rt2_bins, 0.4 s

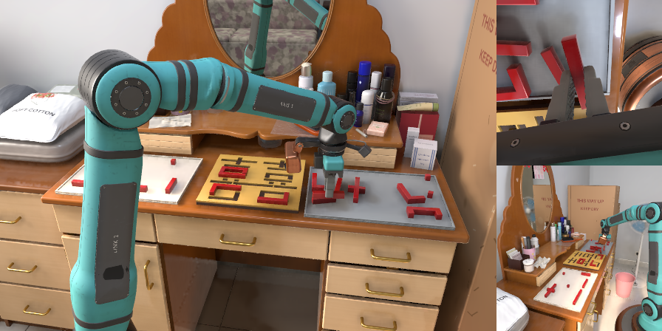R 477 -493 63, 0 0 -100, -100 -10 0, 13. Camera -555 -415 696, 87 12 -48, 13 -99 -2

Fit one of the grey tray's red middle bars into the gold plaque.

0 171 180 131 127 127 116 255
